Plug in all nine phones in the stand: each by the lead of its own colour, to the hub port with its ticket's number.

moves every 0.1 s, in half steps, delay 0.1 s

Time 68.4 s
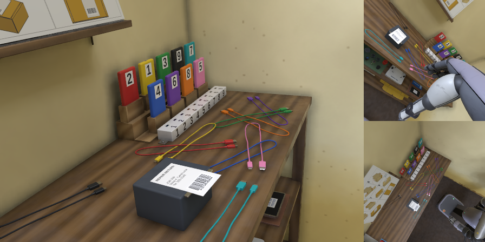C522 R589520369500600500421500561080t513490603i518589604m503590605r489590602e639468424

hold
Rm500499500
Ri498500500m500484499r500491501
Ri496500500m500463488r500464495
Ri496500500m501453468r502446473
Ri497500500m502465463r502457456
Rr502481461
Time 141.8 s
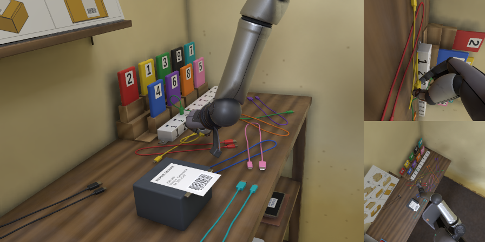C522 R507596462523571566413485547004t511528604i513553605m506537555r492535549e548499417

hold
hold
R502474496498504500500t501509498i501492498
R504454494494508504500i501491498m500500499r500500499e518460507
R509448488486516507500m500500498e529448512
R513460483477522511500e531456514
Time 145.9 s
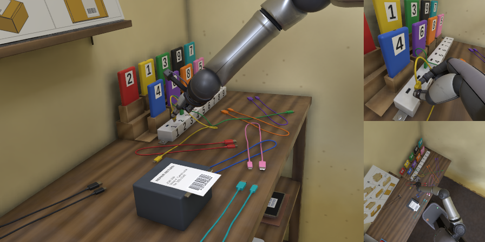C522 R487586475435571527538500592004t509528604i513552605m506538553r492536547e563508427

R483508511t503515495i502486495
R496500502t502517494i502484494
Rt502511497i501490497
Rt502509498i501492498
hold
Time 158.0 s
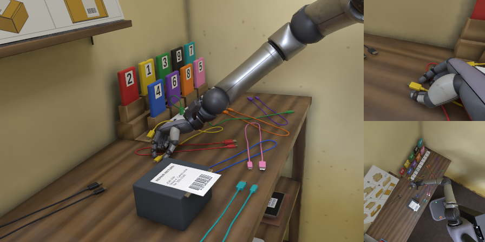C522 R478603444461572442417500556011t513523604i513556606m505537563r492534555e574528455

Ri500494500
R502502498t499504500i500493500
Rt499504500i500493500
Rt500505500i501492499
Rt500502499i501494498
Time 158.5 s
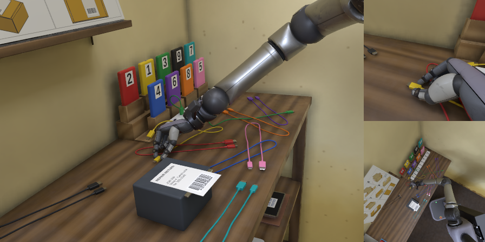C522 R477603444461572442417500556003t513528605i513550607m505537563r492534555e574528455

Rt500507497i501490496m500500498r500500499
Rt500509497i502489496m500500497r500500497
hold
R502500498m500500497
R500494498r500500498
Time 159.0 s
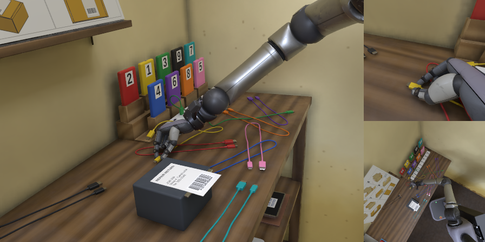C522 R478603444461572442417500556001t514528604i514548606m505537560r492534553e574528455

R500484498
R500476498t499507498i500491497m500500497r500500498
R500468498t500505498i500494498r500500498
R500462498i500495498r500501499
R500466498t502506499
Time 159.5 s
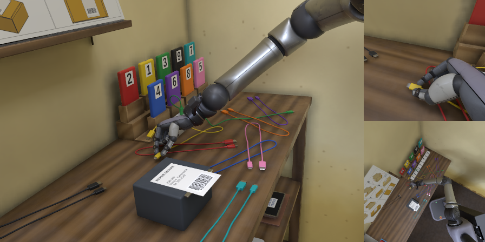C522 R478599444462572443417500556000t512530604i514545605m506537556r492534550e574526456

R500476498t500502500i500498500m500500501
Rt500499501i500501501m500500507r500499506
Rt499502501i500498501
hold
Rt500504500
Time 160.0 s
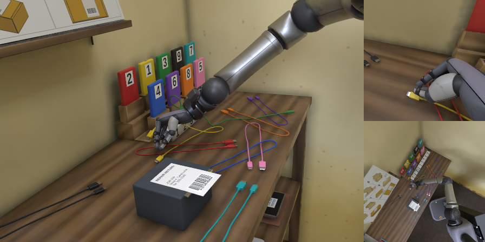C522 R478596444462572442417500556000t513532604i514544605m506537562r492533555e575522457

Rt500502499i500497499
Rt501507498i501493498m500500498r500500498
Rt501505498i501494498m500500497
Rr500500497
Rm500500497
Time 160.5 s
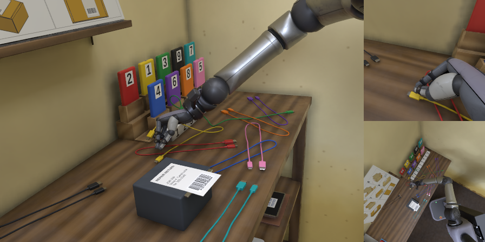C522 R478596444462572442417500556000t512534604i514542605m506537560r492534554e575522457

Rr500500498
Rr500501498
hold
Ri501496499m500500499
R500504498500494500500t500503499i500498499
R498512500500486502500t500497500i500504501m500499502r500500502
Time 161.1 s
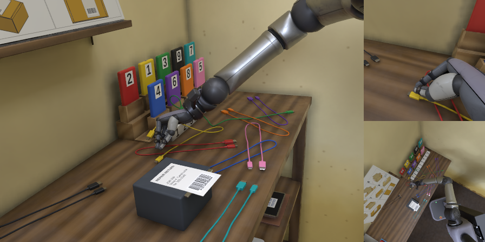C522 R478596444462572442417500556000t513534604i514543605m506537558r492535551e575522457

R498516500500484502500t500491500i498514501m500499504r500499504
R498512500500488500500t500490500i498515501m500500505r500499504
R500504498i499511499
hold
hold
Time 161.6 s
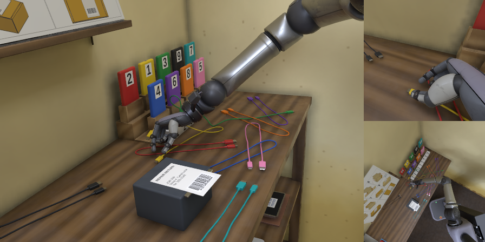C522 R478598444466572440413500549010t512523604i513555606m506537562r492534555e572523457

hold
R502510498500502502500
R504520498
R504526496
R504522496500502500500
R502516496
